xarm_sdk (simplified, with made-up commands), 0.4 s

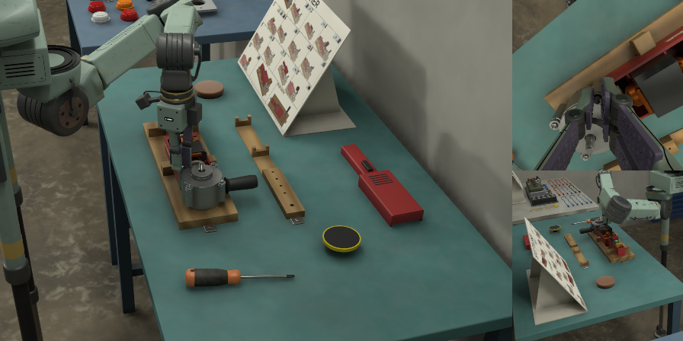R 455 -165 103, 0 0 -100, 57 82 0, 8. Base. Camera 178 -1494 974, 26 79 -55, 95 -30 3
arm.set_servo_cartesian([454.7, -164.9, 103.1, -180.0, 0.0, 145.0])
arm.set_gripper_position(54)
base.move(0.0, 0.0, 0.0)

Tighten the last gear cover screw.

arm.set_servo_cartesian([459.7, -163.3, 103.0, -180.0, 0.0, 94.3])
arm.set_gripper_position(1)
base.move(-0.1, 0.0, 0.0)
